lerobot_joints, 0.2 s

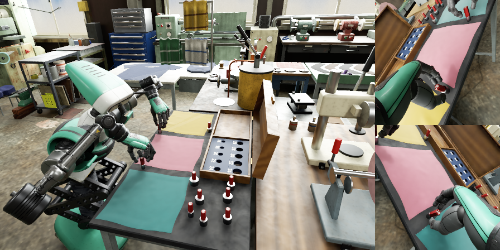R joints 115 84 -48 137 102 -85 32, 439 -210 48, 0 1 -100, 90 43 0, 29, tips 15 25 124, 24 69 125, 6 69 125, -10 40 66, -21 39 60. L joints 135 60 -70 134 100 -78 38, 431 76 47, 0 0 -100, -74 67 0, 28, tips 15 -25 124, 24 -68 125, 7 -69 125, -10 -41 66, -22 -39 60. Torso joints 38. Base. Camera 762 -932 606, -16 87 -47, 99 16 -3
{"right_j1.pos": 115.2, "right_j2.pos": 83.5, "right_j3.pos": -47.9, "right_j4.pos": 137.0, "right_j5.pos": 101.7, "right_j6.pos": -85.1, "right_j7.pos": 31.9, "right_grip.pos": 31, "right_thumb_x.pos": 15.2, "right_thumb_y.pos": 24.6, "right_thumb_z.pos": 124.0, "right_index_x.pos": 23.8, "right_index_y.pos": 69.0, "right_index_z.pos": 125.1, "right_middle_x.pos": 5.9, "right_middle_y.pos": 69.2, "right_middle_z.pos": 124.8, "right_ring_x.pos": -9.8, "right_ring_y.pos": 40.0, "right_ring_z.pos": 65.8, "right_little_x.pos": -21.4, "right_little_y.pos": 39.0, "right_little_z.pos": 60.0, "left_j1.pos": 135.5, "left_j2.pos": 59.7, "left_j3.pos": -70.4, "left_j4.pos": 134.4, "left_j5.pos": 100.5, "left_j6.pos": -78.2, "left_j7.pos": 38.2, "left_grip.pos": 29, "left_thumb_x.pos": 15.4, "left_thumb_y.pos": -25.2, "left_thumb_z.pos": 124.2, "left_index_x.pos": 23.7, "left_index_y.pos": -68.0, "left_index_z.pos": 125.5, "left_middle_x.pos": 6.7, "left_middle_y.pos": -68.9, "left_middle_z.pos": 125.0, "left_ring_x.pos": -9.6, "left_ring_y.pos": -40.5, "left_ring_z.pos": 66.4, "left_little_x.pos": -21.5, "left_little_y.pos": -38.9, "left_little_z.pos": 59.6, "t1.pos": 37.6, "forward.pos": 0.0, "left.pos": 0.0, "turn_left.pos": 0.0}

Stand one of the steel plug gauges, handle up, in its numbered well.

{"right_j1.pos": 115.2, "right_j2.pos": 83.5, "right_j3.pos": -47.9, "right_j4.pos": 137.0, "right_j5.pos": 101.7, "right_j6.pos": -85.1, "right_j7.pos": 31.9, "right_grip.pos": 24, "right_thumb_x.pos": 15.2, "right_thumb_y.pos": 27.6, "right_thumb_z.pos": 124.0, "right_index_x.pos": 23.8, "right_index_y.pos": 65.8, "right_index_z.pos": 125.0, "right_middle_x.pos": 5.9, "right_middle_y.pos": 66.1, "right_middle_z.pos": 124.8, "right_ring_x.pos": -9.9, "right_ring_y.pos": 40.2, "right_ring_z.pos": 66.2, "right_little_x.pos": -21.3, "right_little_y.pos": 39.0, "right_little_z.pos": 60.1, "left_j1.pos": 135.5, "left_j2.pos": 59.7, "left_j3.pos": -70.4, "left_j4.pos": 134.4, "left_j5.pos": 100.5, "left_j6.pos": -78.2, "left_j7.pos": 38.2, "left_grip.pos": 22, "left_thumb_x.pos": 15.4, "left_thumb_y.pos": -28.1, "left_thumb_z.pos": 124.2, "left_index_x.pos": 23.7, "left_index_y.pos": -63.0, "left_index_z.pos": 125.5, "left_middle_x.pos": 6.7, "left_middle_y.pos": -64.9, "left_middle_z.pos": 125.0, "left_ring_x.pos": -9.6, "left_ring_y.pos": -40.5, "left_ring_z.pos": 66.0, "left_little_x.pos": -21.0, "left_little_y.pos": -38.8, "left_little_z.pos": 59.4, "t1.pos": 37.6, "forward.pos": 0.0, "left.pos": 0.0, "turn_left.pos": 0.0}
